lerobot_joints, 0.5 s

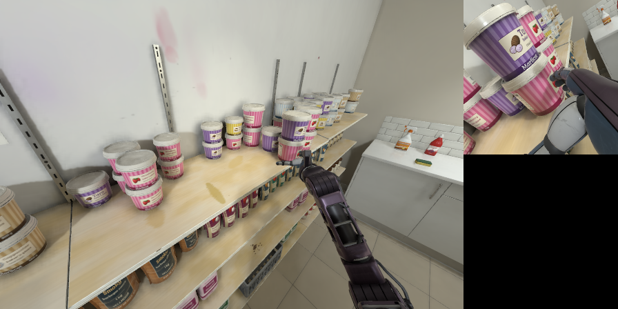R joints 31 38 0 110 14 -63 106, 614 -331 1392, 89 40 -24, 41 -91 -1, 81, tips 13 -30 91, 17 109 91, 4 109 93, -11 110 89, -25 104 71. Torso joints 936. Base. Head -11 28. Camera 141 -18 1685, 87 -17 -47, -19 -98 0
{"j1.pos": 31.0, "j2.pos": 37.7, "j3.pos": -0.1, "j4.pos": 109.5, "j5.pos": 14.2, "j6.pos": -62.7, "j7.pos": 105.7, "grip.pos": 100, "thumb_x.pos": 13.0, "thumb_y.pos": -30.3, "thumb_z.pos": 90.6, "index_x.pos": 17.4, "index_y.pos": 108.7, "index_z.pos": 91.4, "middle_x.pos": 3.8, "middle_y.pos": 109.1, "middle_z.pos": 92.5, "ring_x.pos": -10.6, "ring_y.pos": 109.6, "ring_z.pos": 88.9, "little_x.pos": -25.4, "little_y.pos": 103.9, "little_z.pos": 71.5, "t1.pos": 935.5, "forward.pos": 0.0, "left.pos": 0.0, "turn_left.pos": 0.0, "pan.pos": -11.0, "tilt.pos": 28.0}

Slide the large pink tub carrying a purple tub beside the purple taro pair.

{"j1.pos": 37.2, "j2.pos": 54.5, "j3.pos": -4.4, "j4.pos": 74.2, "j5.pos": 74.3, "j6.pos": -36.0, "j7.pos": 60.7, "grip.pos": 100, "thumb_x.pos": 12.5, "thumb_y.pos": -30.2, "thumb_z.pos": 89.7, "index_x.pos": 17.4, "index_y.pos": 108.0, "index_z.pos": 91.4, "middle_x.pos": 3.8, "middle_y.pos": 109.3, "middle_z.pos": 92.8, "ring_x.pos": -10.4, "ring_y.pos": 108.8, "ring_z.pos": 89.6, "little_x.pos": -25.6, "little_y.pos": 105.0, "little_z.pos": 70.7, "t1.pos": 935.5, "forward.pos": 0.0, "left.pos": -0.1, "turn_left.pos": 0.0, "pan.pos": -10.8, "tilt.pos": 27.9}
